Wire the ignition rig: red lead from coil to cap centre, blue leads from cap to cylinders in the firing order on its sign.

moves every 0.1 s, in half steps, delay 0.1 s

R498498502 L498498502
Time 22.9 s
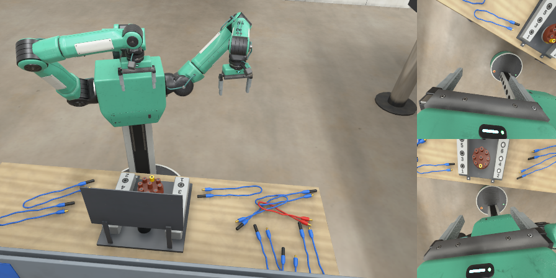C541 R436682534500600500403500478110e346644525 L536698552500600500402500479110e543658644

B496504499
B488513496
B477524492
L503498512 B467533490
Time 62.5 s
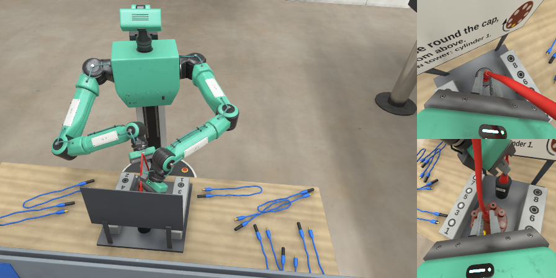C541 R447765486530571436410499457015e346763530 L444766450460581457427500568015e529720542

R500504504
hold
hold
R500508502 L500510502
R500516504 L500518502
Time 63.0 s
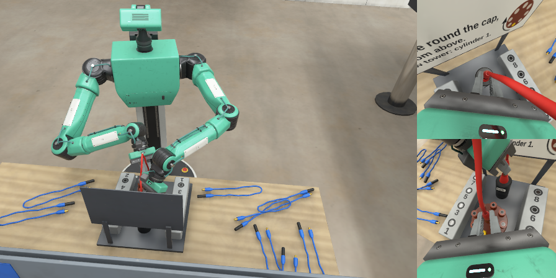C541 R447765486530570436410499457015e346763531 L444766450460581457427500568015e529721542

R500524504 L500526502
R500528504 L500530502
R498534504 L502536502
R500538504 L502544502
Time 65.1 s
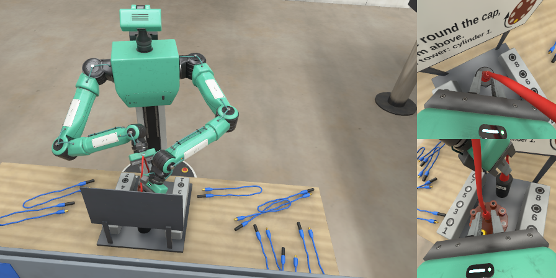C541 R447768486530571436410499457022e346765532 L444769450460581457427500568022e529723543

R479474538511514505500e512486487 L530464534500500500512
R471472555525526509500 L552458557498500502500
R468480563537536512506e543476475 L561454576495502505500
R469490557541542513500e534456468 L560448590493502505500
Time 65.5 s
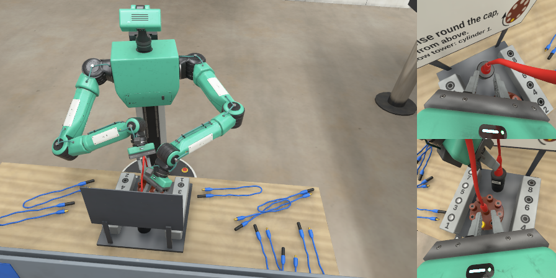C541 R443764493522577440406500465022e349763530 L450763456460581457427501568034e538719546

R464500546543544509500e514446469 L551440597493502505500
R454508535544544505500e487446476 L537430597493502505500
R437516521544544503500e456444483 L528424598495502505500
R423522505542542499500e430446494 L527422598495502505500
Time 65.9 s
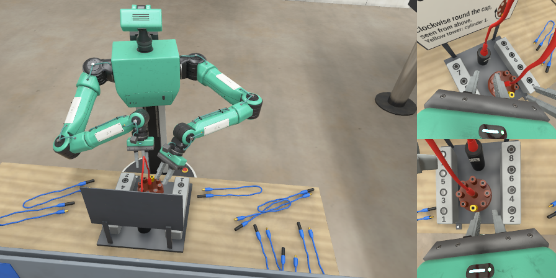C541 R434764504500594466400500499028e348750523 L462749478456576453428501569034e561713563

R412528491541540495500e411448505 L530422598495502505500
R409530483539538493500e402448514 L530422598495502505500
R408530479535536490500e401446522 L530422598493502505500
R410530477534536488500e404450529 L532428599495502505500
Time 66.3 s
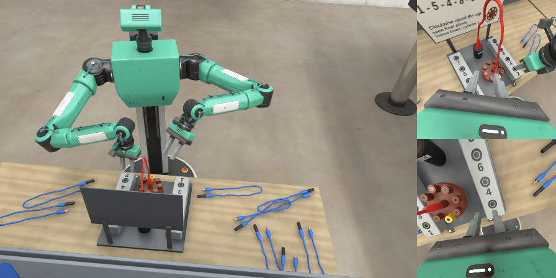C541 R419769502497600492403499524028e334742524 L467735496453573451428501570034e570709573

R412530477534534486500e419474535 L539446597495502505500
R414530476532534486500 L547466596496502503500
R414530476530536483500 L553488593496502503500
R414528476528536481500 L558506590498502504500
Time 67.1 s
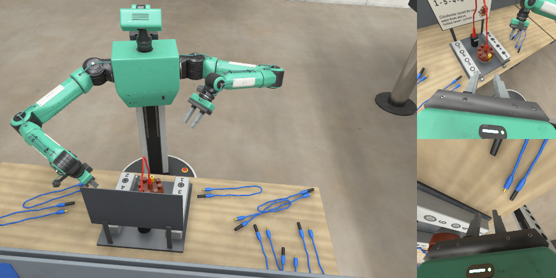C541 R383781491530590531428500569028e304739542 L487725531448567447430501571034e589709613

R417526470521536472500 L502500504500500500500
R417526470520536470500
R419526468518536470500
R419524468516536470500
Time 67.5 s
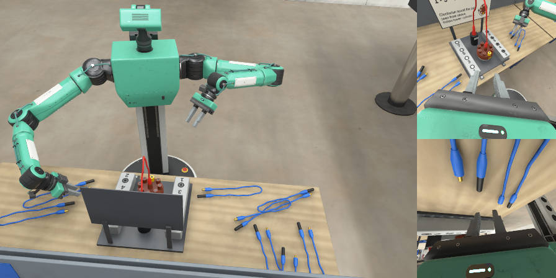C541 R365787484556576533449500586028e296742551 L488726533448567447430501571034e590709616

R429520471511530473500
R444516477507524479500
R467510486504516486500
R486504496503508494500
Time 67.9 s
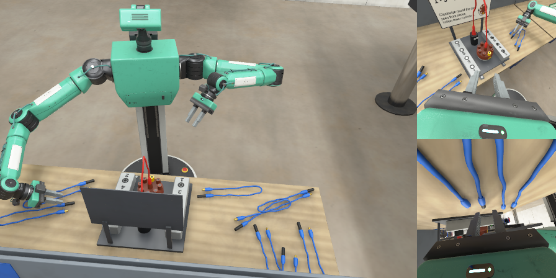C541 R350791478576560525469500595028e294746555 L488726533448567448430501571034e590709616

R498498502
hold
hold
hold
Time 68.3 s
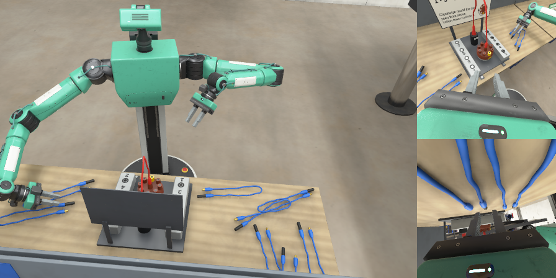C541 R348792477579557523472500596028e294746556 L488726533448567448430501571034e590709616

R504504500494500499500
R506512501488500497500
R508522501485500494500
R508528501481502494500
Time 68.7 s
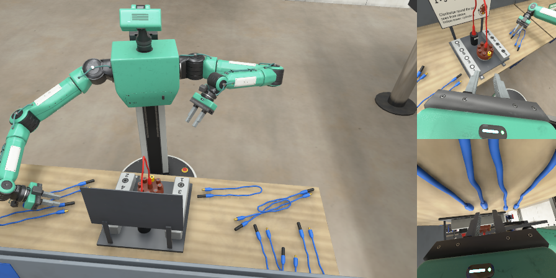C541 R349793476579558520472504596028e294747557 L488726533448567448430501571034e590709616

R508526501483502494500
R506516503487502494500
R504508502
hold
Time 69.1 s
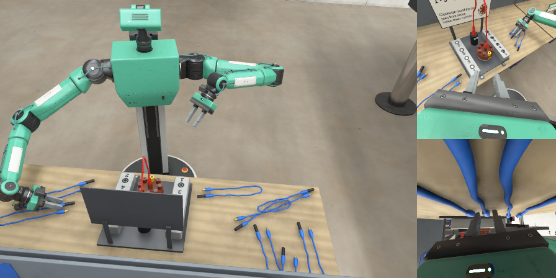C541 R350799476582556513474516595028e293750560 L488726533448567448430501571034e590709616

hold
hold
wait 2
R504506500498500500500
R504508500498500500472
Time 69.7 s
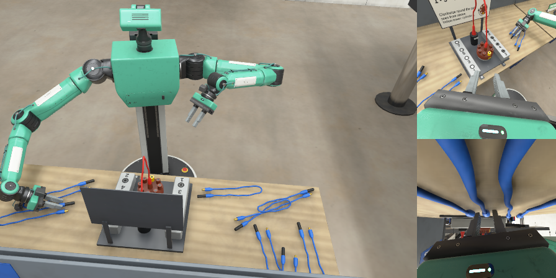C541 R350798476582555512474517595028e293750560 L488726533448567448430501571034e590709616

hold
hold
hold
hold
hold
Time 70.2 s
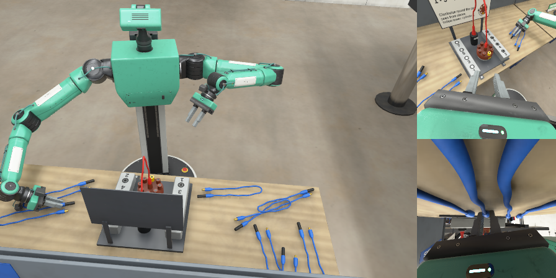C541 R350799476583555512474518595015e293750560 L488726533448567448430501571034e590709616

R502492502497498508500
R502476504494494515500
R501458508491492521500
R501450512491490525500
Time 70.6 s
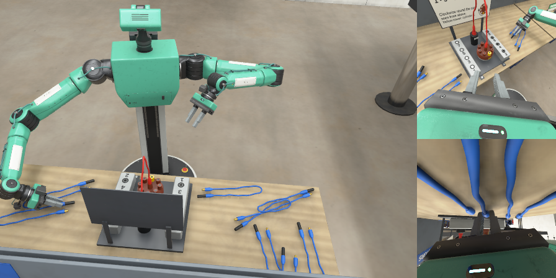C541 R350795477577563513469518593014e291747560 L488726533448567448430501571034e590709616

R498442516490488529500
R500436518490486535500
R499430522487482539500
R499420524483480542500
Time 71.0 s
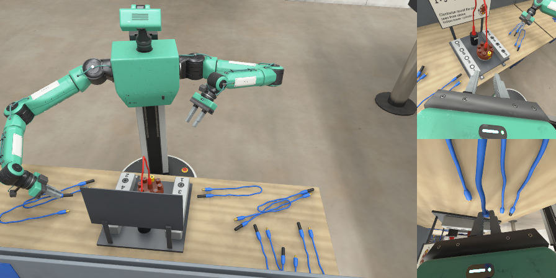C541 R350784480560578514458517589014e288740561 L488726533448567447430501571034e590709616

R499412528479476544500
R500408530478472546500
R502408532476470546500e502458482
R504406533475466543500
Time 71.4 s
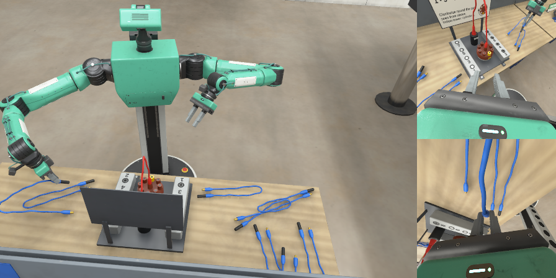C541 R350767486529595509438512577014e286731560 L488726533448567448430501571034e590709616

R504404535475462539500
R506402537477458538500
R508400537478456534500e506458483
R510398535478454530500e504440486
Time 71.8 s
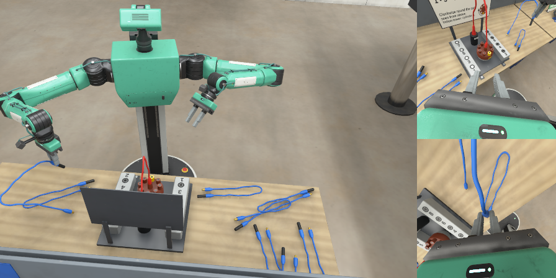C541 R351747493500600495416503555014e287723557 L488726533448567448430501571034e590709616

R510394537483450528500e501428492 Le500502500
R511394540485448524500
R513392540487446521500e502424502
R513392540492446519500e501410510 Le502496498
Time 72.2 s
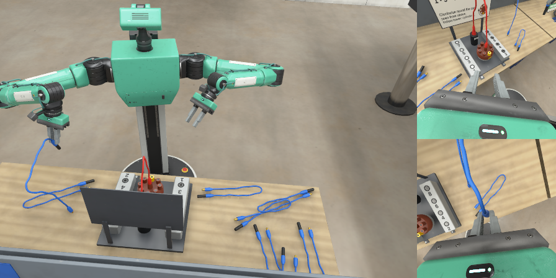C541 R353725501486597479403490522014e287710555 L488726533448567448430501571034e590709616

R515382544494444515500e500404518
R521380547497442512500e501410522
R525388547499444506500e505418523
R531390544504444502500e507422523
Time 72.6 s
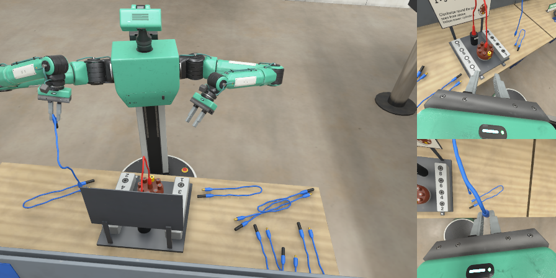C541 R357702510486594469404480482014e287692558 L488726533448567448430501571034e590709616

R539400541508444499500e516420520
R548410538510446497500e523426513
R558420535511448495500e529428508
R569432530513452493500e537434496
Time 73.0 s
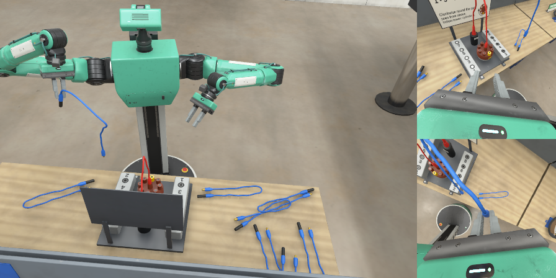C541 R367681519501596473421484440014e291672563 L488726533448567448430501571034e590709616

R578442525515458494500e547444479
R586454520515464494500e554454466
R597468514513470493500e563460459
R602478508511476493500e568462458
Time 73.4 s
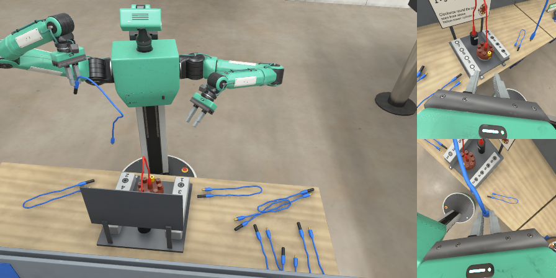C541 R383671523510598484438493422014e299663559 L488726533448567448430501571034e590709616

R604488504507482495500
R601494500505486495500
R593498499504490497500
R581498498502494496500e564476471
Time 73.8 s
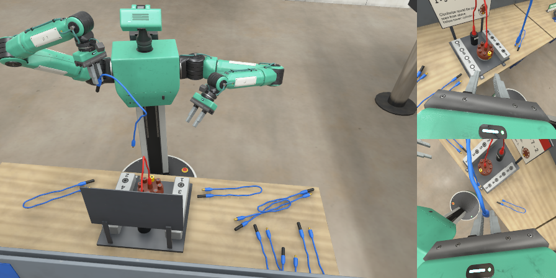C541 R404669523514599491449499414014e314655551 L488726533448567448430501571034e590709616

R569500498e555478480
R556498501e546484485
R544498501e540488487
R532498500
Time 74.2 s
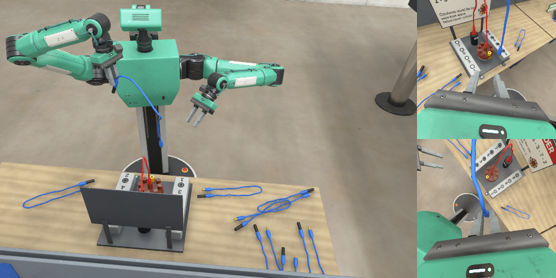C541 R420669522515598492450500413014e328650545 L488726533448567448430501571034e590709616

R522500499
R512500499
hold
hold
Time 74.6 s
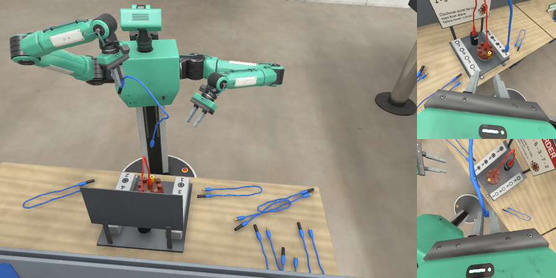C541 R423669521515598492450500413014e331649544 L488726533447567448430501571034e590709616

hold
hold
hold
R496498503
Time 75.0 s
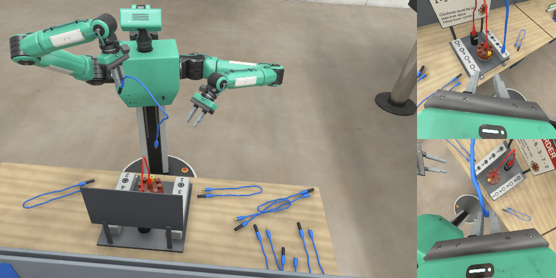C541 R423669521515598491450500413014e331649544 L488726533447567448430501571034e590709616

R494498503
hold
hold
hold
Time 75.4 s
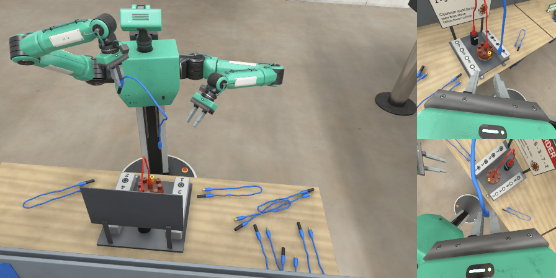C541 R423669521515598491450500413014e330649544 L488726533447567448430501571034e590709616

hold
hold
hold
hold
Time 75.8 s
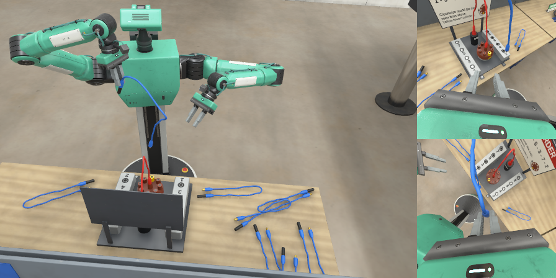C541 R423669521515598492450500413014e330649544 L488726533447567448430501571034e590709616

hold
hold
hold
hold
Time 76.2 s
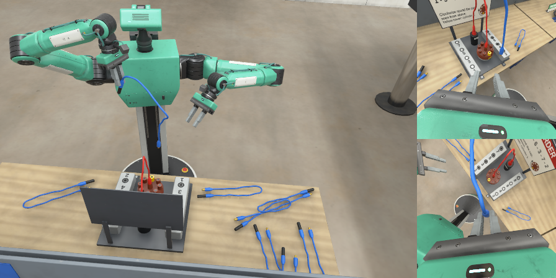C541 R423669521515598492450500413014e330649544 L488726533447567448430501571034e590709616

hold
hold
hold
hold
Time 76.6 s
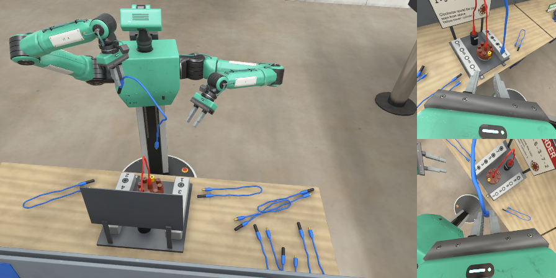C541 R423669521515598492450500413014e330649544 L488726533447567448430501571034e590709616

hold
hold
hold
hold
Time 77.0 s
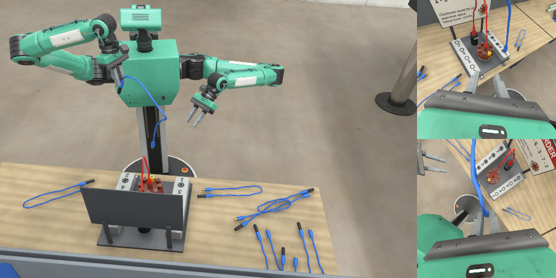C541 R423669521515598492450500413014e330649544 L488726533447567448430501571034e590709616

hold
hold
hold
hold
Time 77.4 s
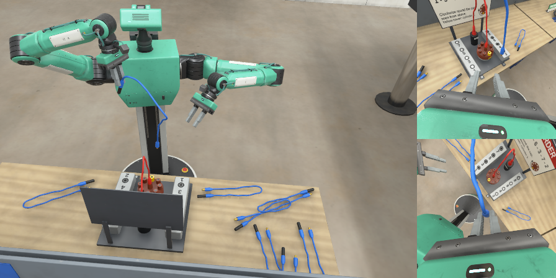C541 R423669521515598492450500413014e330649544 L488726533447567448430501571034e590709616

L478508495502512504500
L458522485505524509500
L431538474510538513500
L413548467512548516500
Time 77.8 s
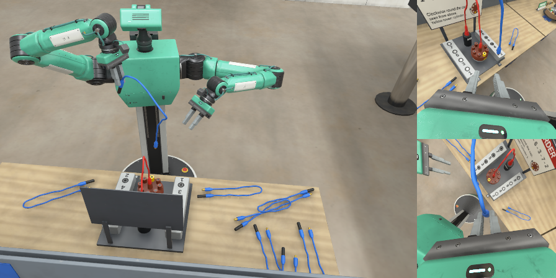C541 R423669522515598491450500413014e330649544 L481730530437566459442494581034e588712608

L408554465514550516500
L415550468512544516500e452542396
L430538478509534511500e456536416
L451524486505522507500
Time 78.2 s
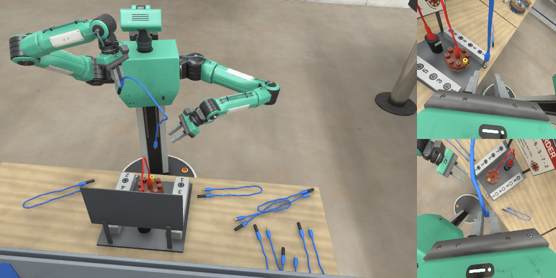C541 R423669521515598492450500413014e330650544 L465740523422561486469482593034e581719591

L474512495502512504500
hold
hold
hold
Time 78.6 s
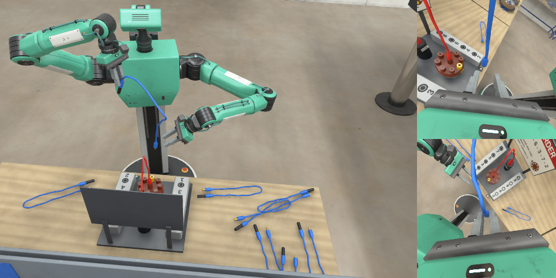C541 R423669521515598491450500413014e330649544 L460743522420559493477480595034e576723583

hold
hold
hold
hold
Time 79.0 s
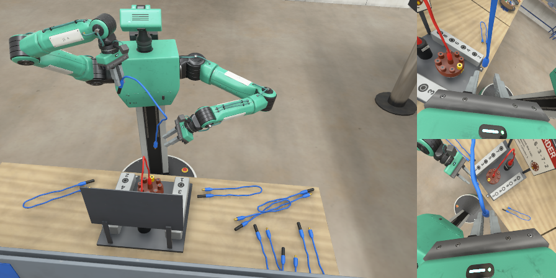C541 R423669521515598492450500413014e330649544 L460743522420559493477480595034e577723583

hold
L492500499500500498500
L486502496
L477502493498500498500
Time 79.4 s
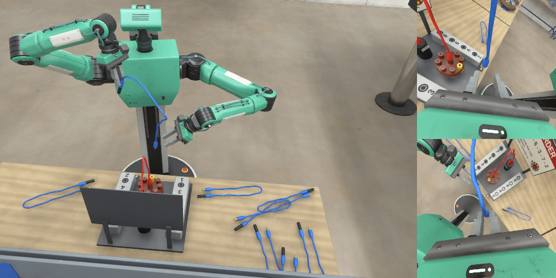C541 R423669521515598491450500413014e330649544 L459743522420560493476480595034e576723582

L471504490498500498500
L469504490498500496500
L471504490
L475502493
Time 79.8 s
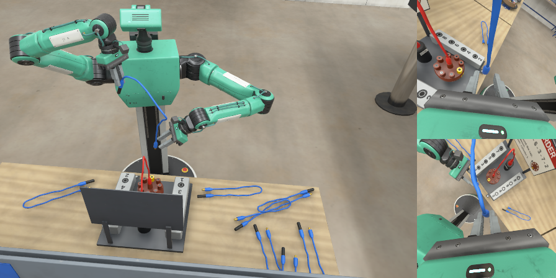C541 R423669521515598492450500413014e330649544 L454744519422562492476482595034e573723578

L482502496500500498500
L490500499
hold
hold
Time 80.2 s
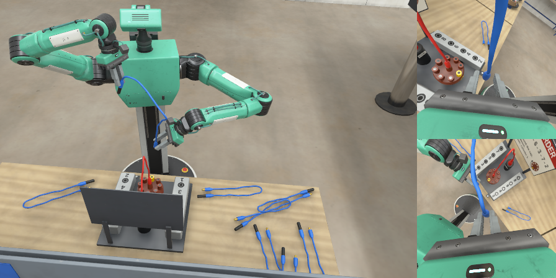C541 R423669521515598492450500413014e330649544 L451745518422562493476482595034e570723574

hold
L496498502
L494500499500500498466
L494500499
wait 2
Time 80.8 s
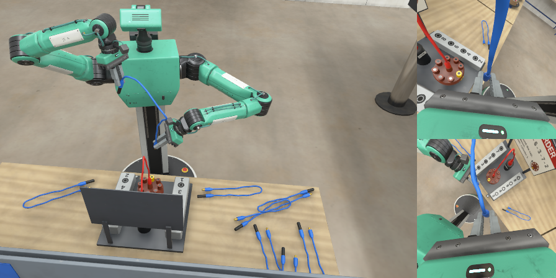C541 R423669521515598491450500413014e330649544 L450745518423563493476482595015e569722573

hold
hold
R495520493498504498500 L506510483498500498500e495498493
R492548481497508496500 L511522457495500495500
R486578466495512491500 L517536427493500493500
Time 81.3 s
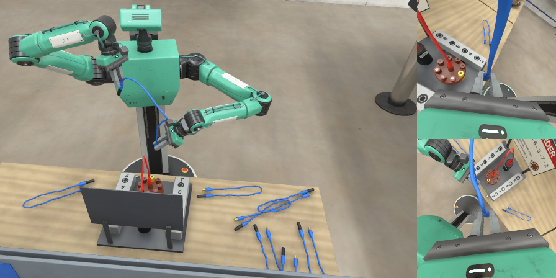C541 R422672520516598490449500414014e330650544 L451746515423564492476483595015e569722573

R481598455492518487500e453550488 L523546408491498491500
R480610451492520487500e451552492 L526550398489498489500
R479610453492520487500e457552491 L524550400487498488500
R481608455489518489500e461556489 L511546409487498490500
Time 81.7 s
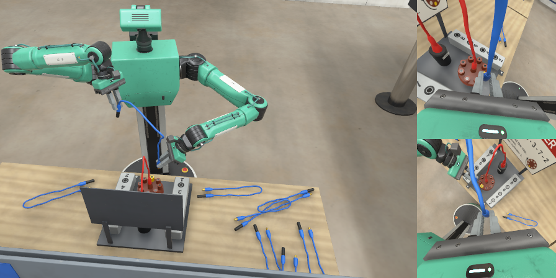C541 R419693510522596483438500421014e321660542 L456756495428568487475491596015e564725567

R481608455489520489500e465554492 L492542416489496493500
R481608453489520489500 L466532433491498495500
R481608453489520491500 L449520454493498495500
R479610453487520490500 L449508474
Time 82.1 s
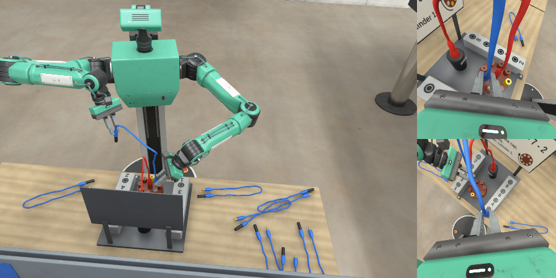C541 R415717500526593473428501431014e313671541 L452764479431570482474499596015e555728559

R479608453487520490500e483550490 L461502487e469496476
R481608453487520490500e487546490 L480500496
R483606454487518492500 L496498502
R484606452487518492500
